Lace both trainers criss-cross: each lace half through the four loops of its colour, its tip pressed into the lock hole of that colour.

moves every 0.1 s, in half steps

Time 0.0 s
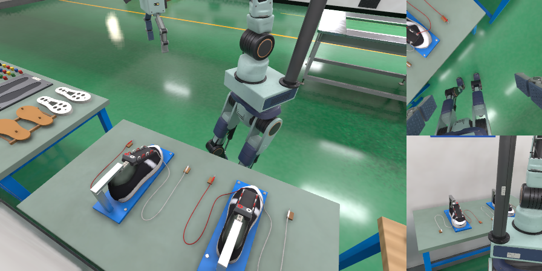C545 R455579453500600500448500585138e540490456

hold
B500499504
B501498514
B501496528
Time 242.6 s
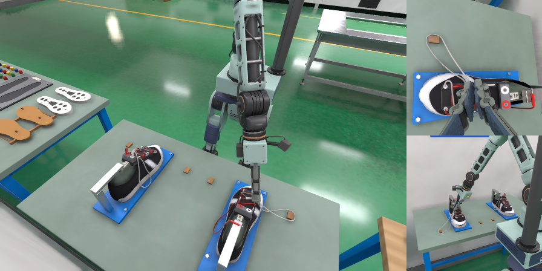C545 R541639323511588453480456413005e524509409

hold
hold
hold
hold
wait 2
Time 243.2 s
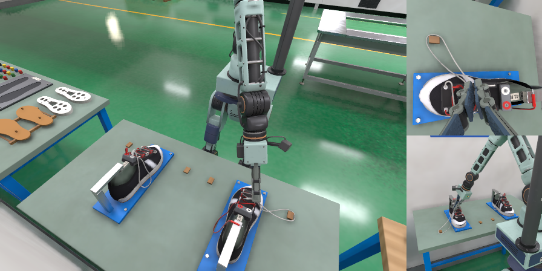C545 R541640323511588453480456413005e525509409

R492506498501504497500
R483510497499506496500
R479508498497510495500
R480504499497514495500
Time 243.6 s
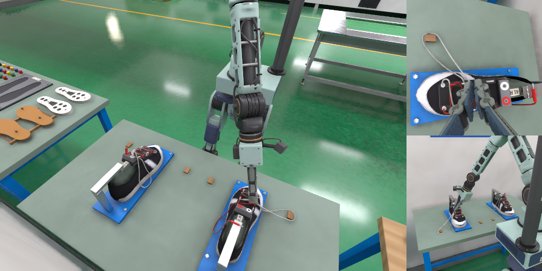C545 R538641322511587452475456414005e522511408

R481504501497518499500
R481506501501520504500
R483506500503520508500
R484504501504518509500
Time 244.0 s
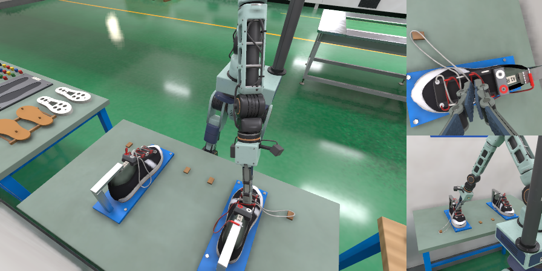C545 R535642322503587451463455419005e531509407

R490502500502512506500
R493500500501506502510
R496500501501502502506
R497502502501500502500
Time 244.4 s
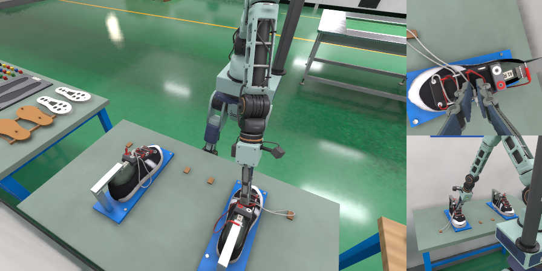C545 R533642322498587451460455420015e537509406

hold
hold
hold
hold
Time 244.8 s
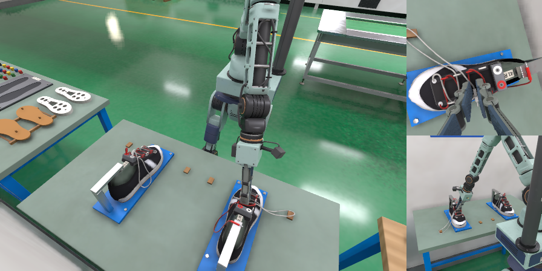C545 R534642322498587451460455420012e537509406

hold
hold
hold
hold
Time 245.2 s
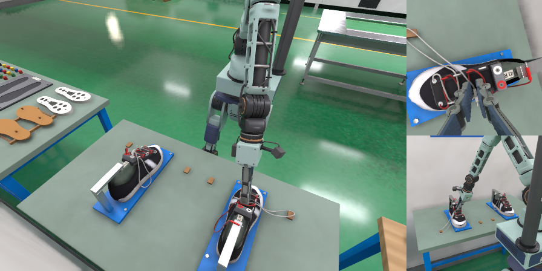C545 R534642322498587451460455420012e537509406

hold
hold
hold
hold
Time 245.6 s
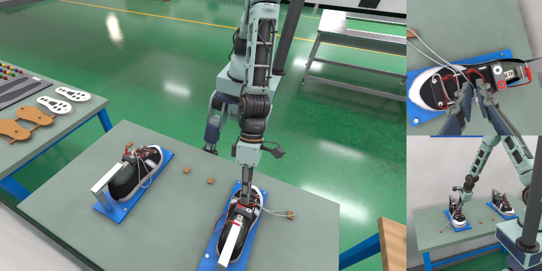C545 R534642322498587451460455420012e537509406

hold
hold
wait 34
R501494504503502505500
R504486509505506511500
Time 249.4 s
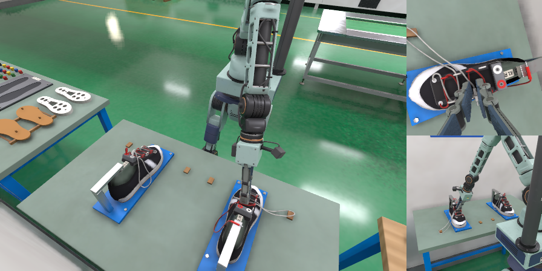C545 R533642323497588452460455420012e539508406

R507480510507508514500
R502480510510510518500
R488490511508510519500
R480502514506508515500e564510497
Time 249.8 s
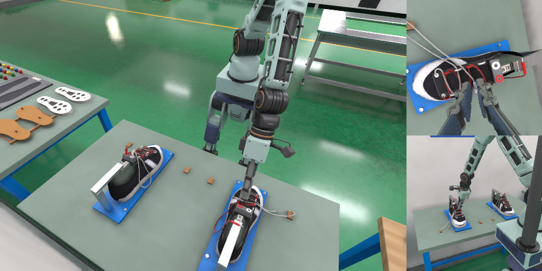C545 R533638325483589458460455420012e556507408

R484504509e537508497
Re513504498
R498502501501500502500
hold
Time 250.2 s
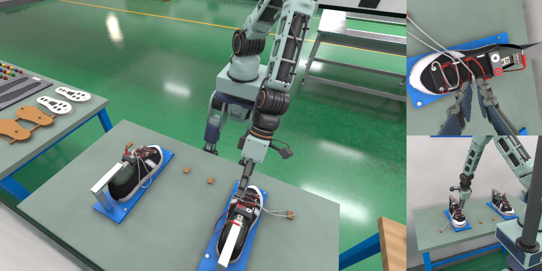C545 R531639327480589460460455420012e561508407

hold
R482504503
R466510507
R470520502
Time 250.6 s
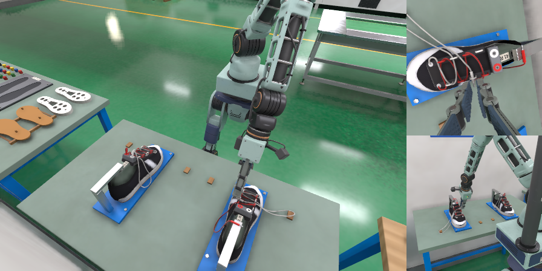C545 R528640327479589460460455420012e559508407

R485524493
R500518490
R507508493
hold
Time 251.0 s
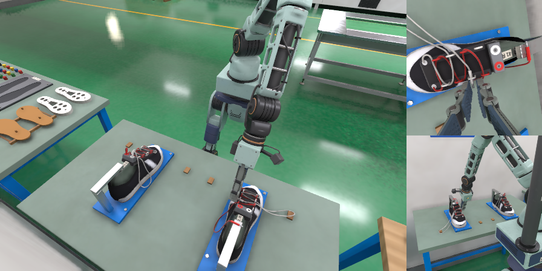C545 R526644326479589460460455420012e558511403

R502500499500500500488
hold
hold
hold
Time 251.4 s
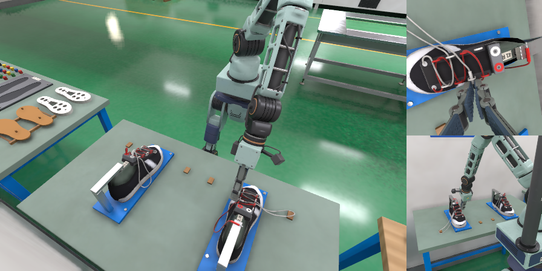C545 R527644326479589460460455420005e558511403

hold
hold
R498500501
R488498508
R474494515500502500500
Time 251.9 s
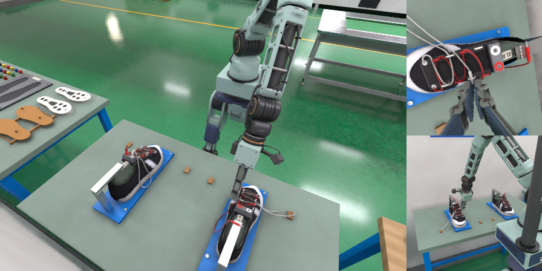C545 R526643326479589460460455420004e557511404

R463484523501514494500
R458472527503530491500
R450462533505546487500
R443452534506558481500
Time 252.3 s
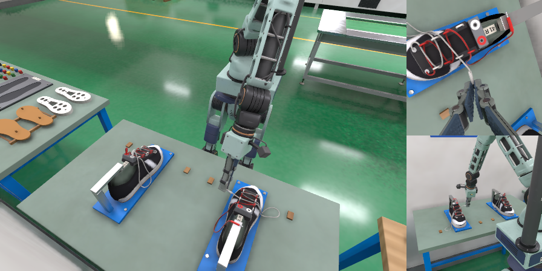C545 R516638332477591466441459430004e553507408

R441448538507564478500
R441448538508564480500
R443448537508562480500
R445448536506562481500
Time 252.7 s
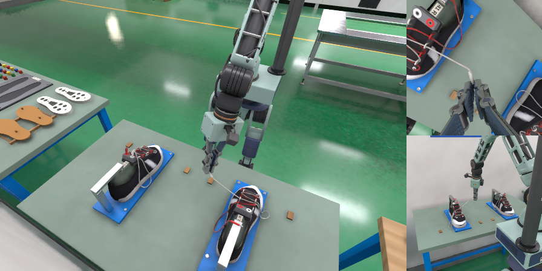C545 R504626341480596482410475465004e548503413

R441448538506564481500
R443450537508564480500
R451454531505562479500
R459462526504564481500
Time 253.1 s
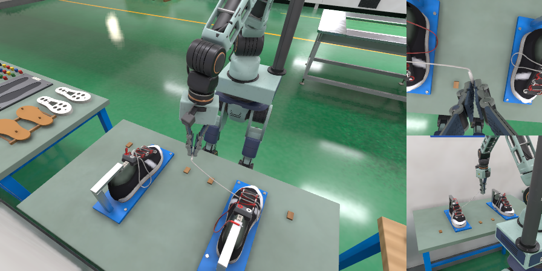C545 R492615349490599494401490511004e543502415

R475474517499566481500
R490486507494564485500
R508500494491562487500
R524512486486564487500
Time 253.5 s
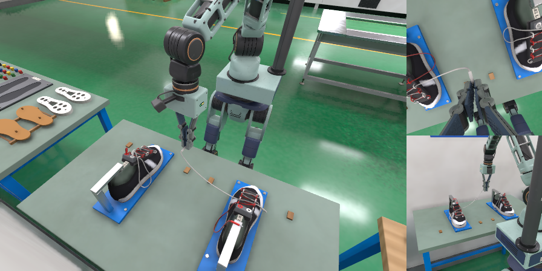C545 R489611350500600492418504558004e541502415

R539524475484562491500
R552532469483564493500e533498502
R560538463480564492500e539498500
R561542462478564493500
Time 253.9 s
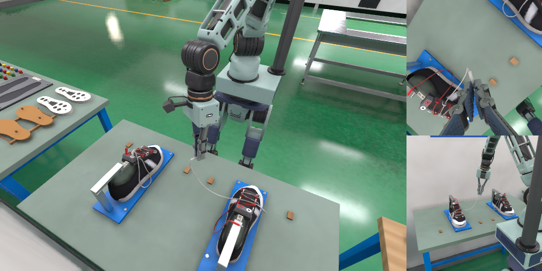C545 R500618344500598479455518588004e547502415

R560540463479564495500
R560540463479564495500
R561540462478562493500
R563540461478560493500
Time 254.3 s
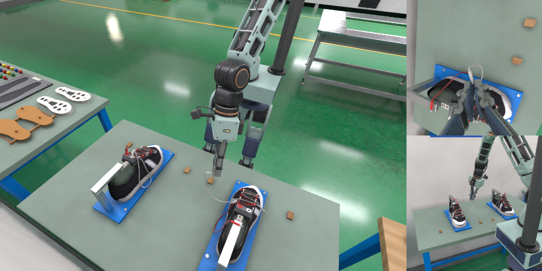C545 R514627335491594466502534594004e557503413

R561536462482554495500
R560534461485544496500
R559530459489530498500
R551524462493520497500
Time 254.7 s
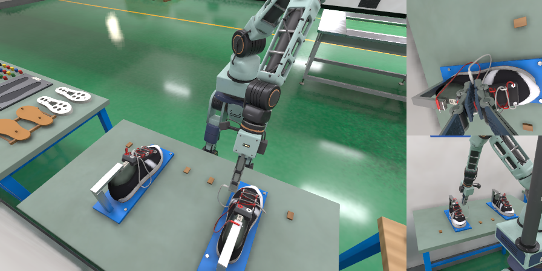C545 R527635327481590461533544584004e572511408

R543518468496514498500
R532512476497508499500
R515506487
hold
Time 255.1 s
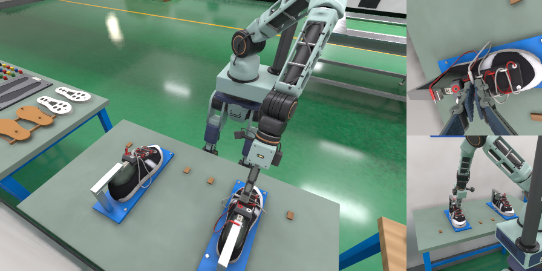C545 R534638321479589460540545580004e581517406

R498500501499500498500
hold
hold
hold
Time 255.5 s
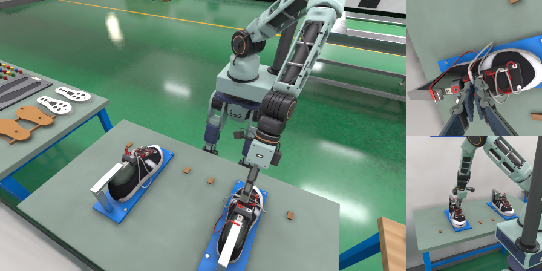C545 R534638321479589460540545580004e580516406

hold
hold
hold
R501510494
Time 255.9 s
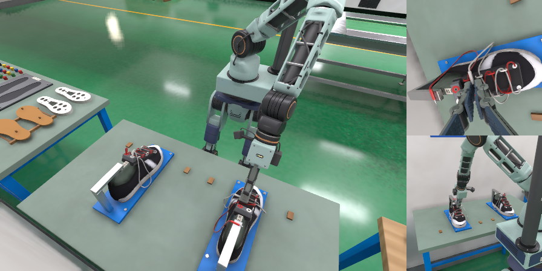C545 R534638321479589460540545580004e580516406

R500518490
R499518491
R498514494
hold
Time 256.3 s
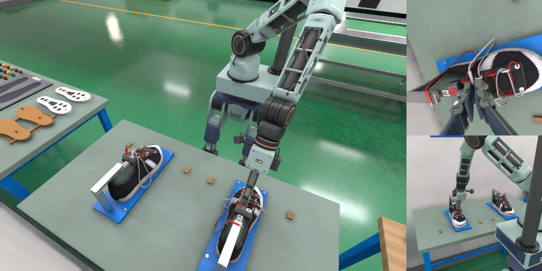C545 R534641319479589460540545580004e580519403

R500502500500500500510
R499502498500500500506
R499502498
hold
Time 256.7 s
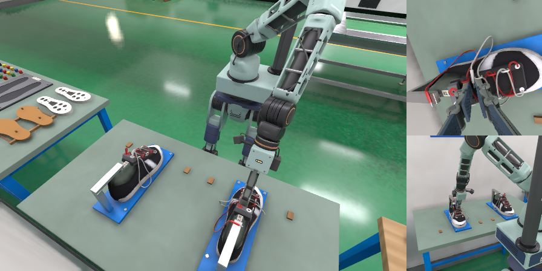C545 R534641319479589460540545580011e580519403

R500502500
R502494503
R505484507
R504476512
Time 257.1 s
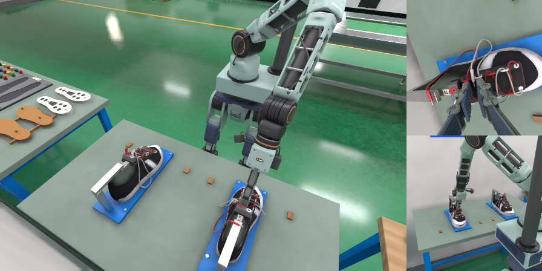C545 R534640320479589460540545580012e580518404

R499478516
R481486515
R465496517
R463502516
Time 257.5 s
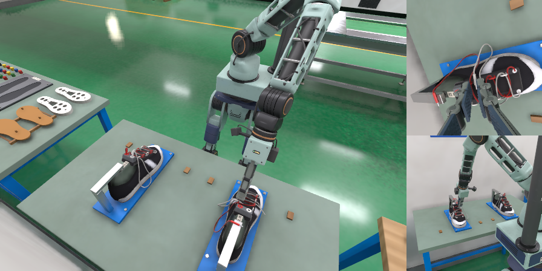C545 R530637324479589460540545580012e577514407

R467504513
R482504505
R494502502
hold
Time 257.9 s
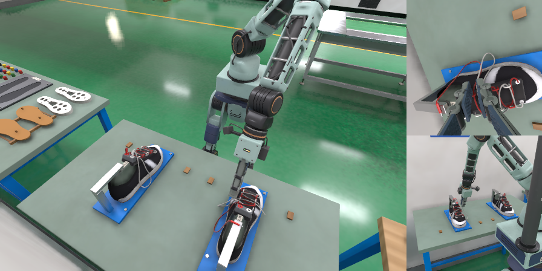C545 R526637325479589460540545580012e572512406

hold
hold
R497510499500500500503
R496518498
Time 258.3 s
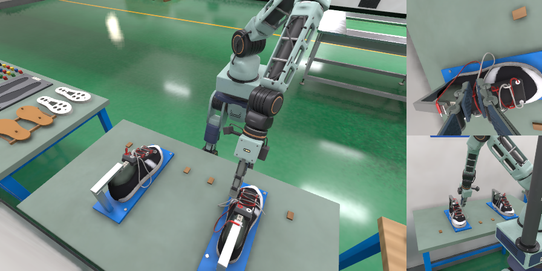C545 R526638325479589460540545580014e572513406

R494522495
R494520492e493514483
R500512493
R505504494
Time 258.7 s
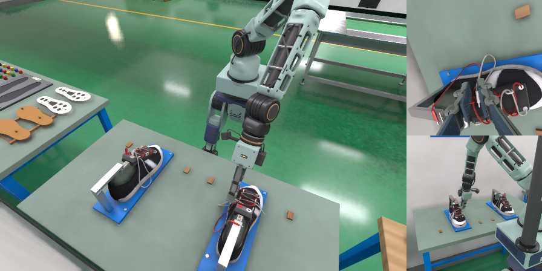C545 R525642324479589460540545580015e571515402

hold
R502500499
hold
R500500500500500500485
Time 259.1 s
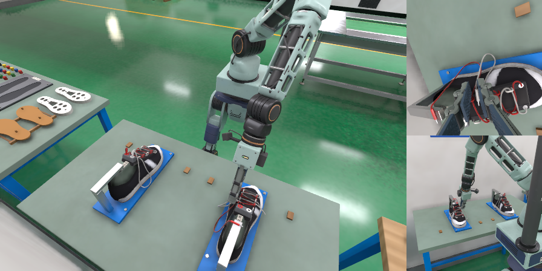C545 R526642323479589460540545580015e571515402

R500500500
hold
hold
hold
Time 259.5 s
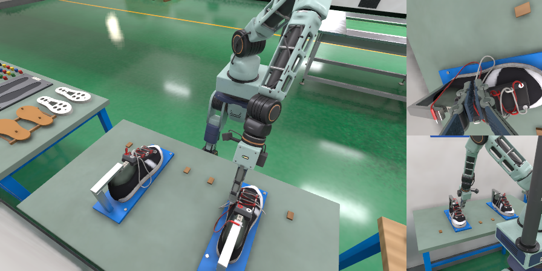C545 R525642323479589460540545580005e571515402

hold
R502492503
R506478508
R511474509504508502500
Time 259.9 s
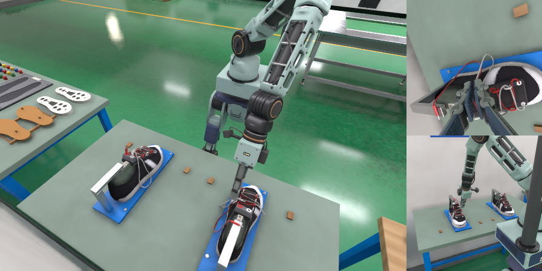C545 R526639325479589460541545579005e572514404

R516482501508520509500
R519490489510528515500
R519496485510530518500
R517498486510530518500
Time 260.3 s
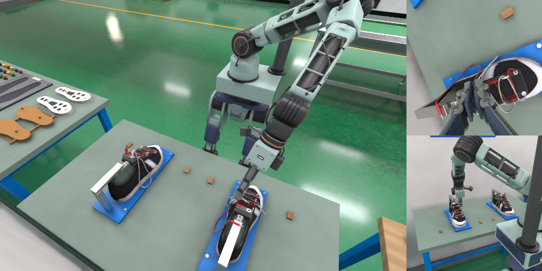C545 R530637323466589471551543575005e597530405

R515500487509528516500
R510502490507520510500
R502502496503510505500
hold
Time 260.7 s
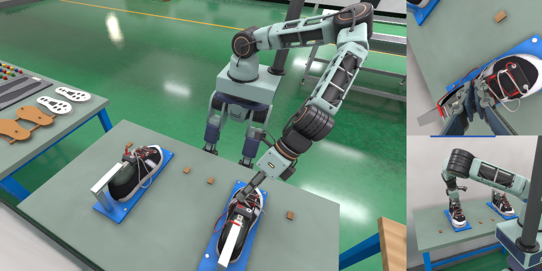C545 R532637322454587482558544569005e607545404

hold
hold
R505506494500496500500
R511510488501492502500
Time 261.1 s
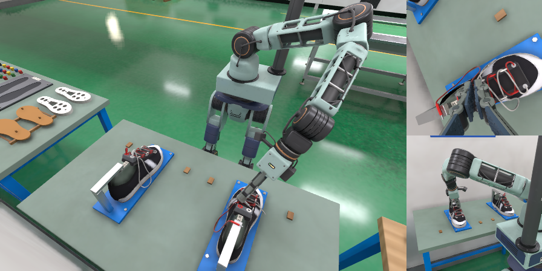C545 R533638321455587481556544570005e607545404

R511508485502488506500
R510504486502484506500
R511504488500482500500
R511504488497482495500
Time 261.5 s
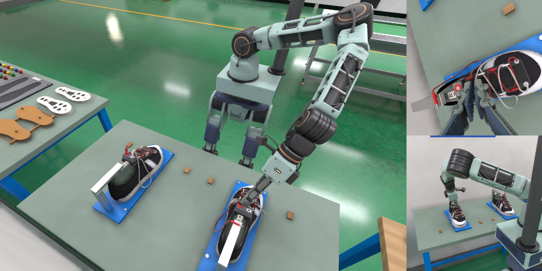C545 R535639318455586477548545576005e607545404

R511506488495480493500
R512506489495482493500
R505502494498490497500
R503500498499496498510
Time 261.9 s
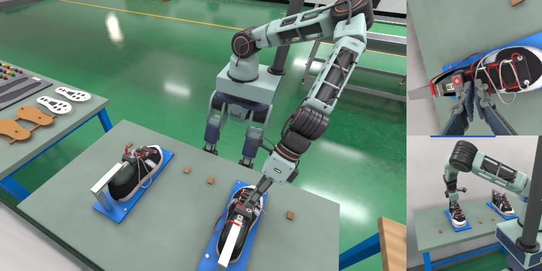C545 R537640316461587470540546580005e603539404

R503502498502500499506
hold
R499502498500500500500
hold
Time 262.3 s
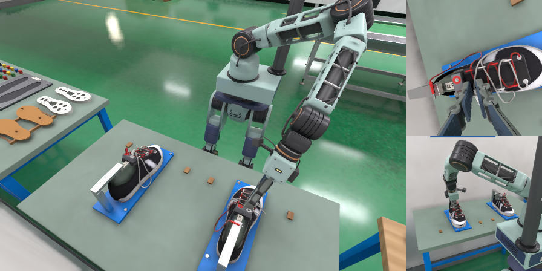C545 R537640316461587470540545580012e603538404

R501494504498498494500
R501486509495494489500
R502478510493492486500
R504476509492490481500
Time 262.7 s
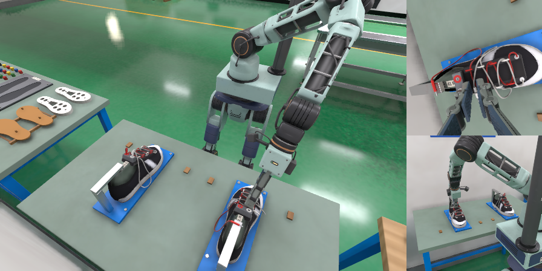C545 R538636318471589465540545580012e597529406

R495472503496490469500
R479466495499490457500e367426487
R462468480502490447500e359460469
R454476466502488443500e357494451
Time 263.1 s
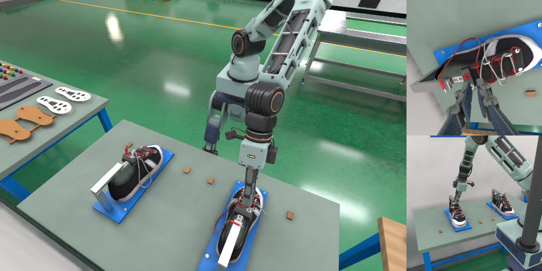C545 R532630315504593463547531583012e572515403

R444480454501488438500
R438484453501488438500
R440490456499488440500
R448496463499488442500
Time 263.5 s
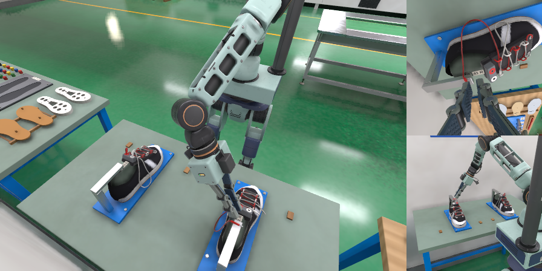C545 R520626305546582466548510587012e541525390

R464508479500490454500
R483522493500494468500
R499520498497498482500
R500508500498500494500
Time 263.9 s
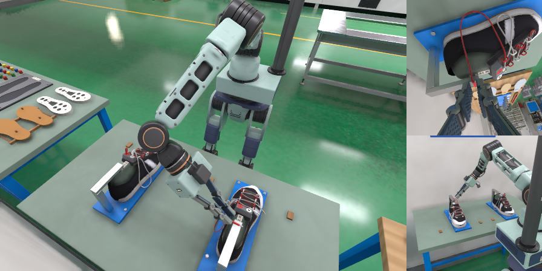C545 R516629303563571468545500589012e523539384

hold
hold
hold
hold
R505508497
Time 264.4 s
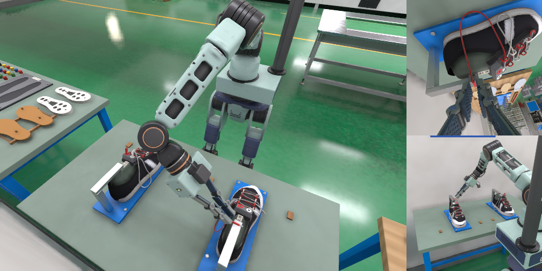C545 R516629303563571468545500589012e523540384

R508516494
R510520493
R509516496
R504510499
